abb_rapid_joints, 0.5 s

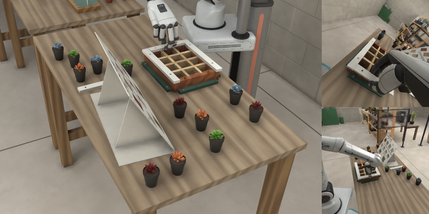R joints -30 0 127 27 66 -126, 331 308 71, 0 -1 -100, -36 93 -1, 25, tips 22 41 177, 34 87 178, 9 87 178, -15 61 79, -31 60 72. Torso joints 457. Base. Camera 580 1884 914, -11 -79 -60, -99 13 1
MoveAbsJ [-29.7,0.0,127.2,26.8,66.0,-126.1], vmax, fine, tool0;
g_MoveTo 24.7;
Set_thumb [21.9,40.8,177.0];
Set_index [34.0,87.1,177.8];
Set_middle [9.3,86.6,177.9];
Set_ring [-14.6,60.7,79.3];
Set_little [-31.2,59.8,72.3];
Set_torso [456.8];
Set_base [0.0,0.0,0.0];

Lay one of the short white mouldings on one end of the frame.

MoveAbsJ [-29.8,-1.7,126.0,24.8,68.5,-124.4], vmax, fine, tool0;
g_MoveTo 44.2;
Set_thumb [21.8,30.2,177.0];
Set_index [33.9,99.8,177.8];
Set_middle [9.3,100.3,177.9];
Set_ring [-14.6,59.7,81.3];
Set_little [-31.2,59.8,76.3];
Set_base [-0.1,0.0,0.0];
